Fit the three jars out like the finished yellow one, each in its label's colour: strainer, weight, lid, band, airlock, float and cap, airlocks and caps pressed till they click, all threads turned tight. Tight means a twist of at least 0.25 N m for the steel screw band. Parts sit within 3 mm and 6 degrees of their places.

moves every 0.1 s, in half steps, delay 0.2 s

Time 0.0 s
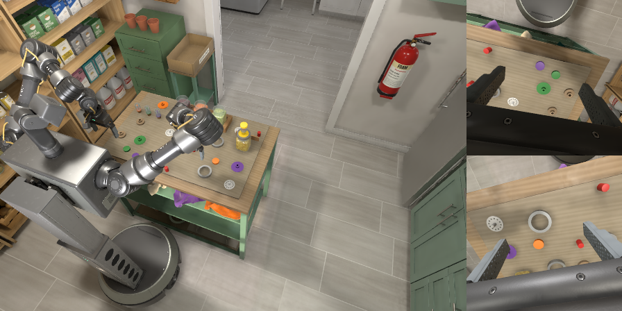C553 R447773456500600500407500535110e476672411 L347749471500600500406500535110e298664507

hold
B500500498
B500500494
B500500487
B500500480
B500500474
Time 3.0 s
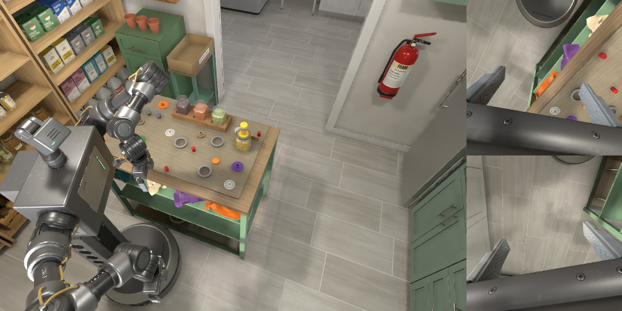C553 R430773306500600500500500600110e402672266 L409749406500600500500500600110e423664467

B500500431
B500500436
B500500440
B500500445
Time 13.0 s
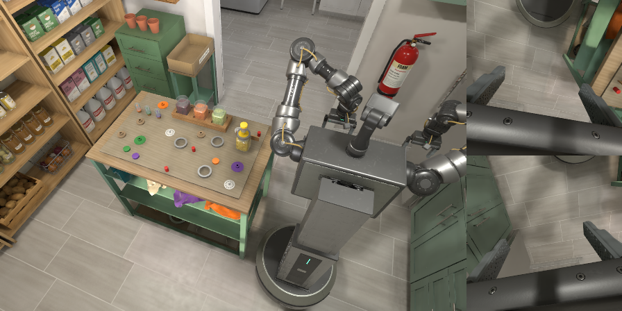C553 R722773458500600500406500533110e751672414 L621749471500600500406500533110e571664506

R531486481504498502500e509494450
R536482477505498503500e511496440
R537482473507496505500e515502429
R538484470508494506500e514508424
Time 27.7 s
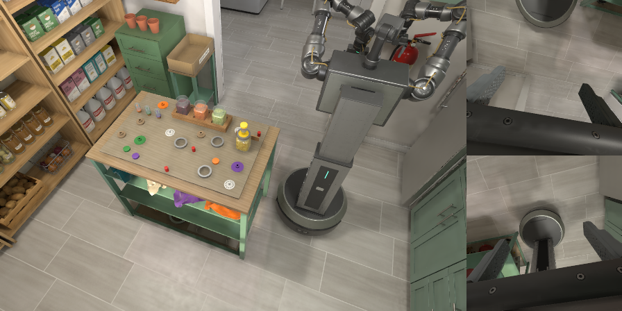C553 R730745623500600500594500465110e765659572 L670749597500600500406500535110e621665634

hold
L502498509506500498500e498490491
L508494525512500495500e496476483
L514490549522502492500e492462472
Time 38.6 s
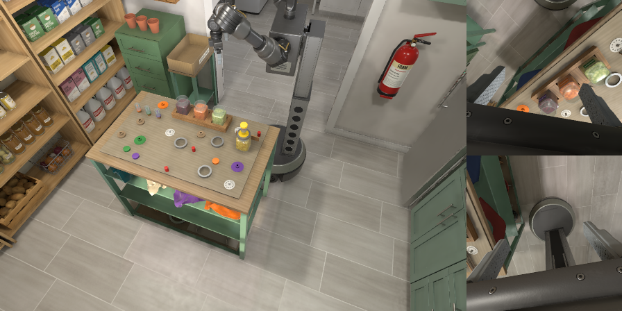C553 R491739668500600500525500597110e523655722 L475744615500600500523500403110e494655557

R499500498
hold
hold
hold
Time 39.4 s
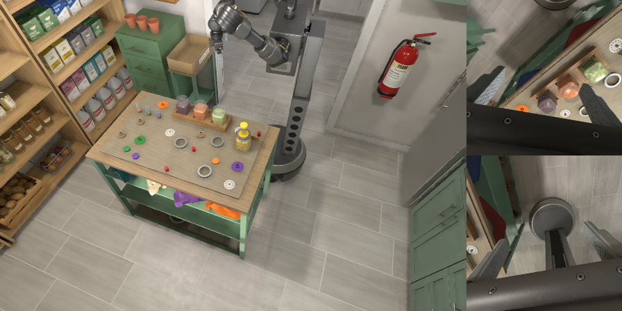C553 R492739667500600500525500597110e522655722 L476744615500600500524500403110e495655557

B536499493
B545499493
B551499495
B558499497
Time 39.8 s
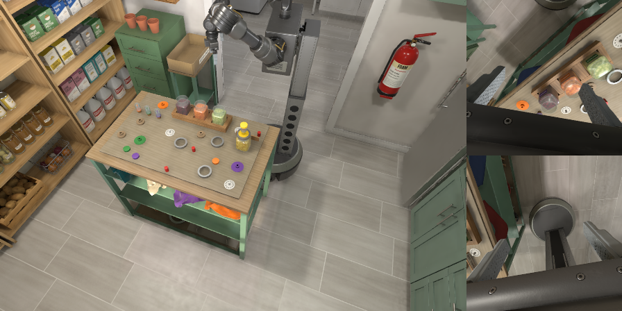C553 R482739667500600500523500597110e511655723 L467744615499600500525501403110e486655558

B563499498
B567498499
B568498500
B570499503
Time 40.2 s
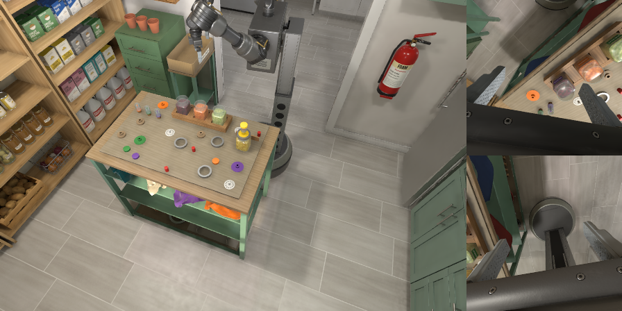C553 R454739674500600500523500597110e480655730 L439744621500600500525500403110e455655565

B569499505
B567499504
B564499504
B559499505
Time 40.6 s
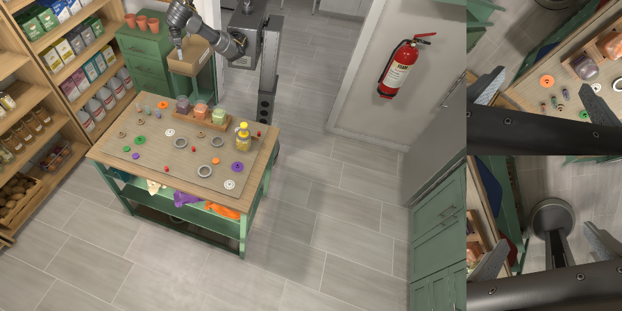C553 R428739680500600500523500597110e458655735 L413744627500600500526500403110e434655569

B554499505
B546499505
B538499505
B529499504
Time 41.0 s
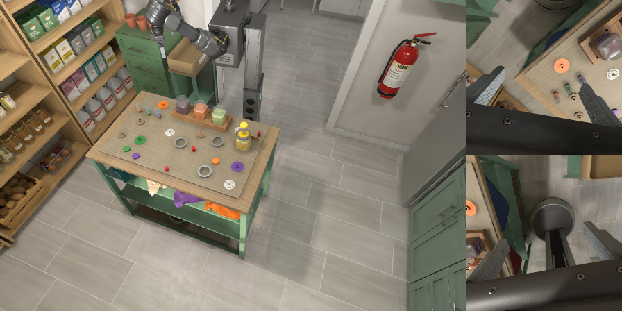C553 R403739685501600500522500598110e432655740 L388744632500600500526500404110e409655575

B519499503
B509499503
B502499504
B500499508
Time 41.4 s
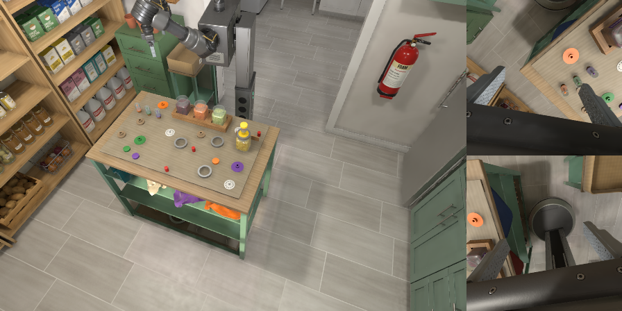C553 R389739687501600500521500598110e419655743 L375744634500600500527500404110e397655577

B499499515
B500499524
B500499533
B500499541
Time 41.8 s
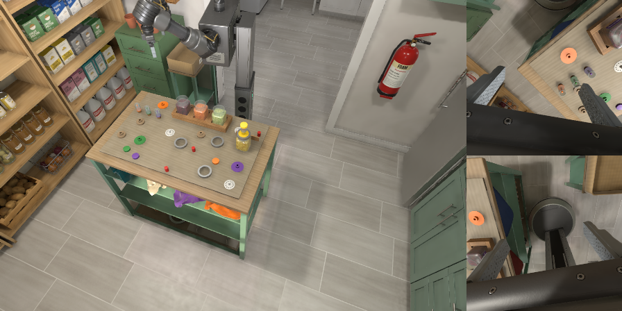C553 R389739684500600500518500598110e415655739 L377744630500600500531500405110e401655572

R500500497 L502500496 B500499549
B500499555
R503498497 B500499561
B500499567
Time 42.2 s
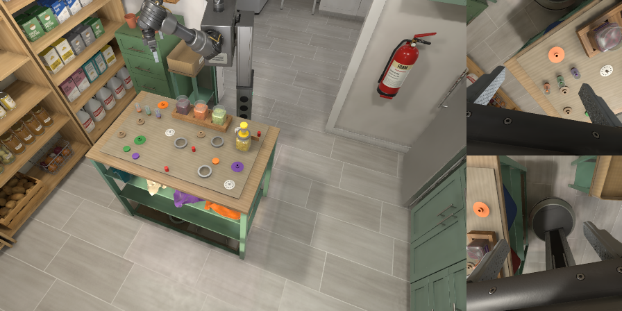C553 R387739672500600500507500600110e408655731 L381744618500600500541500409110e411655564

B501499572
B501499576
R502500499 L502500499 B500499581
B500499583
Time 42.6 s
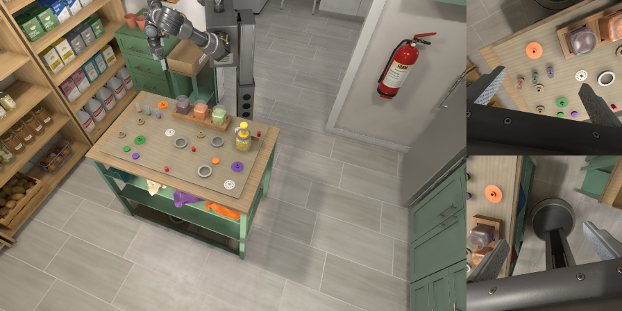C553 R389739652500600500487500599110e397655714 L393744597500600500558500418110e432655551

B500499583
B501499583
B501499584
B501499585
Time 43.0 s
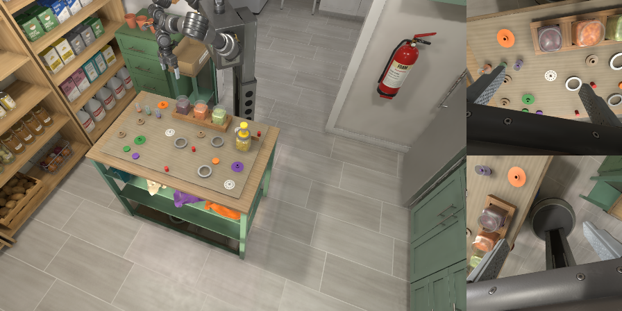C553 R397739625500600500461500592110e387655684 L416744573500600500578500437110e471655539

B501499583
B501499579
B501499576
B501499572
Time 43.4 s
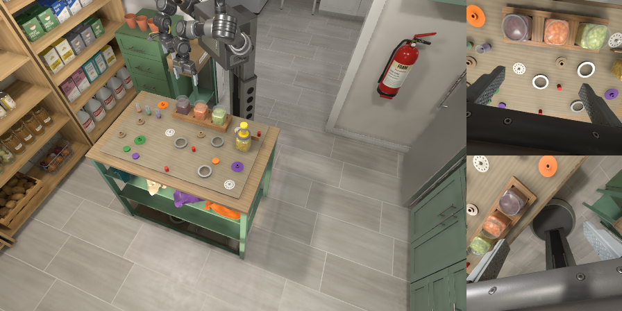C553 R410739603500600500439500580110e386655658 L441744558500600500591500458110e502655538

B501499567
B501499561
R498500501 B501499554
B501498548
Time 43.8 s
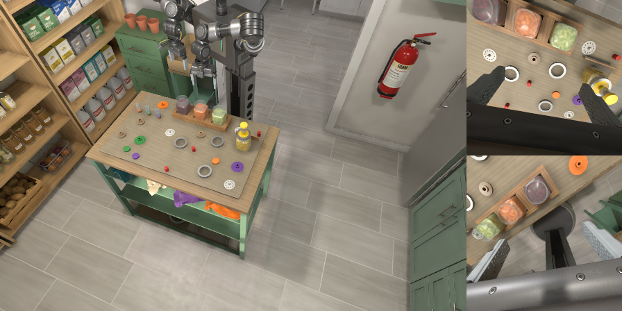C553 R423739590500600500426500567110e389655642 L463744551500600500597500476110e523655541

B501498541
L497498503 B501498533
R497500503 L496498501 B500498526
B500498517
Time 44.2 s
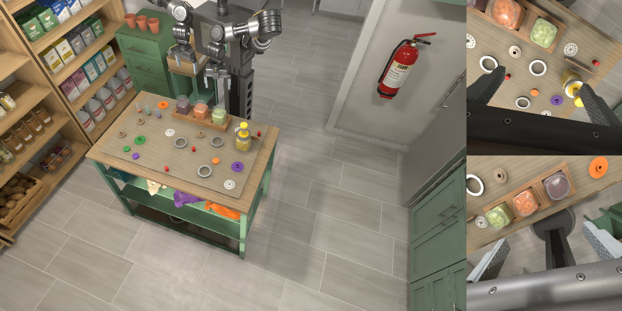C553 R435739581500600500417500555110e394655628 L480744548500600500600500490110e541655548

R497500503 L497500500 B501498508
hold
hold
L498500501
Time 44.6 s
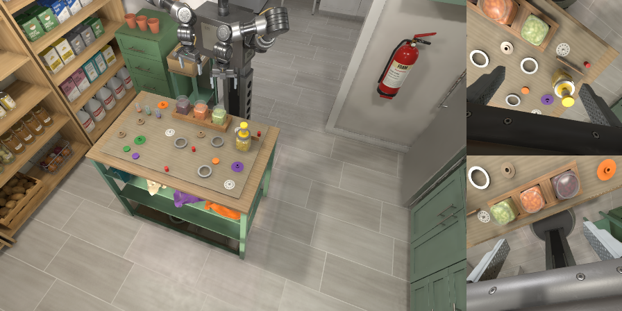C553 R440739578500600500414500551110e396655622 L486744548500600500600500496110e547655551

L501500502
hold
hold
hold
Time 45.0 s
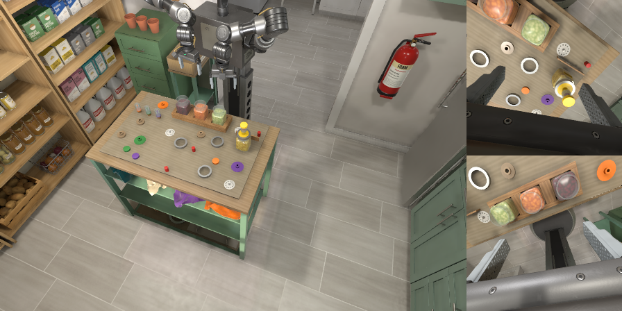C553 R439739578500600500414500551110e396655622 L486744548500600500600500496110e547655551

B500500500
R500504500 L500504500
R500514500e500514500 L500514500e500514500
R501528502e500530500 L501528502e500530500
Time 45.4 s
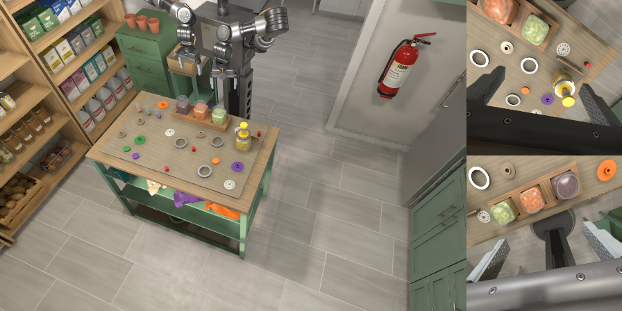C553 R440739578500600500414500550110e396655622 L486744548500600500600500496110e547655551

R500544500e500544500 L500544500e500544500
R500554500e497550497 L500554500e499550496
R499556498e497550497 L500556500e497550497
R500552500e497548497 L500552500e497548497
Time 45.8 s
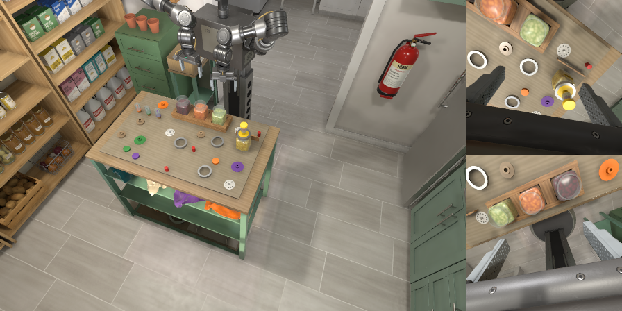C553 R440746578500600500414500550110e395662622 L486751548500600500600500496110e547663550

R498544501e500544500 L500544500e500544500
R500540503e498542501 L498538501e500542500
R500540500e501542502 L498538501e501542502
R500544500e500546500 L498544501e500544500
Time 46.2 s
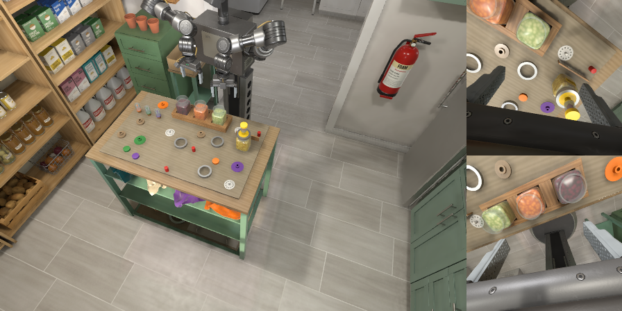C553 R440755578500600500414500550110e395670621 L486760548500600500600500496110e546670550

R500544500e500544500 L500546500e500544500
R500542500e500542500 L500544500e500544500
R500540500e501542502 L500540500e501542502
R500538500e500542503 L500536500e503542503
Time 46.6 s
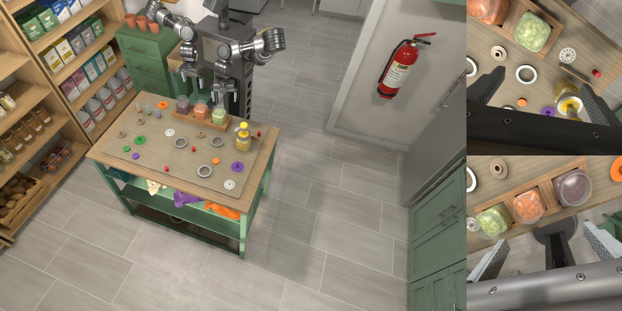C553 R440764578500600500414500550110e395678621 L486769548500600500600500496110e546678550

R501530502e502536506 L500530500e504536507
R500514500e502520506 Le502520506
hold
hold
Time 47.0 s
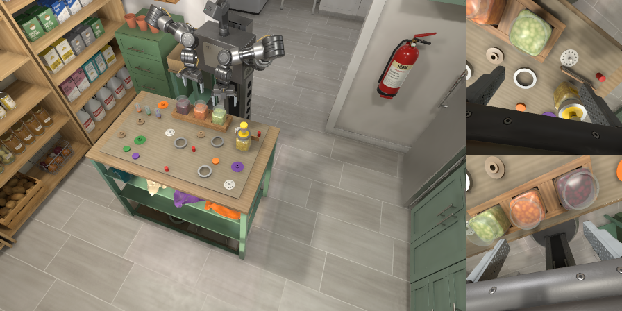C553 R440771578500600500414500550110e395687622 L486776548500600500600500496110e547687550

L501502502
hold
R500502500
R496504498500500500460 L500500500500490500500
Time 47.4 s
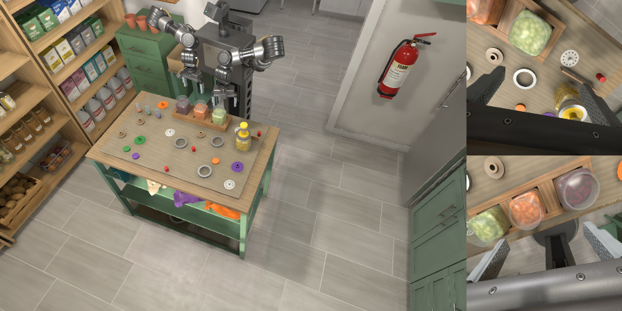C553 R440772578500600500414500551110e396687622 L486777548500600500600500496110e547687551

R486512491498500501460 L500500500500464500500
R472526477496498501460 L500500500500436500500
R452546457493498504460 L500500500500416500500
R435562440490496506460 L500502500500406500500e499502498
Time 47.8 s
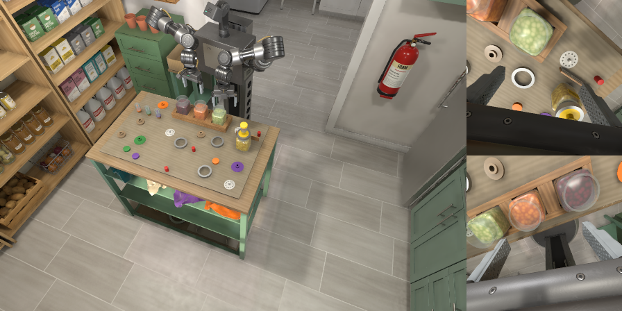C553 R439773577500600500414500550100e395688622 L486777548500600500600500506110e547688550

R425570432488496508461 L497502500500404500500
R425570432487496506500 L498500501500404500500
R423570432487496506500 L498498501500402500500
R423572432487496506500e481548475 L500500500500402500500e502502499
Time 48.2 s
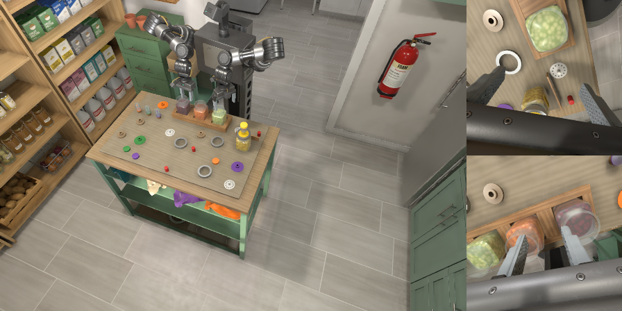C553 R425785565496600493412500548036e390697616 L486777548500600500573500569110e547689549

R423572429487496506500 L502500499500402500500
R424572431487496506500 L500500500500408500500
R425572432487496506500 L501500502500424500500
R435570440487496506500 L503502500500444500460
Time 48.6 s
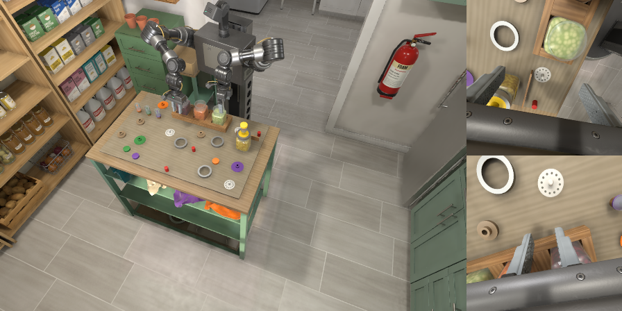C553 R410800551493599485411500546033e386708611 L486777548500600500513500599110e547690549

R456566459491496505500 L510508499500466500460e507502499
R476556478493498504500 L521518497500476500460
R492536491 L539530496500474500460
R497516497 L550540494500466500460
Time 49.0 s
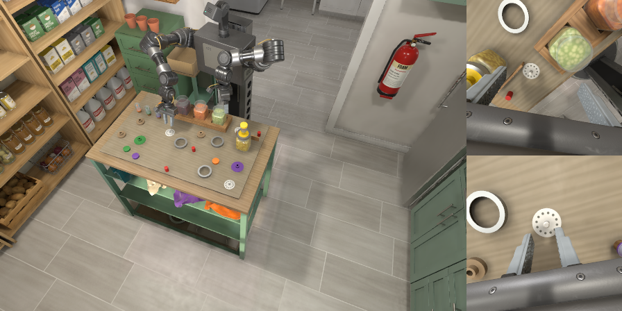C553 R399812541490597479410500544033e383716607 L486777548500600500480500598099e548690548

R502504499 L556546491500460500462
L556552491500458500500
L552560492500458500500
L547572493500458500500
